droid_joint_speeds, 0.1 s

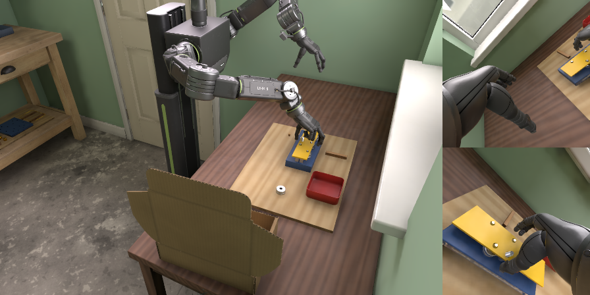R joints 105 47 -117 100 62 -52 66, 597 -213 74, 0 0 -100, 100 1 0, 67, tips 12 0 104, 20 79 105, 5 79 105, -8 34 55, -18 32 50. L joints 131 21 -113 104 88 -68 83, 517 17 245, 0 0 -100, -100 0 0, 81, tips 13 10 103, 18 -89 104, 3 -90 105, -11 -90 102, -24 -88 86. Torso joints 649. Base. Camera 771 -1215 770, -37 71 -60, 90 44 -3

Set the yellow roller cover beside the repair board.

[-0.03, -0.01, 0.00, -0.02, -0.02, 0.02, 0.00, 0.18, 0.000, 0.000, 0.000, 0.000, 0.000, 0.000, 0.000, 0.000, 0.000, 0.000, 0.000, 0.000, 0.000, 0.000, 0.000, 0.00, 0.00, 0.00, 0.00, 0.00, 0.00, 0.00, 0.00, 0.000, 0.000, 0.000, 0.000, 0.000, 0.000, 0.000, 0.000, 0.000, 0.000, 0.000, 0.000, 0.000, 0.000, 0.000, 0.000, 0.000, 0.000, 0.00]
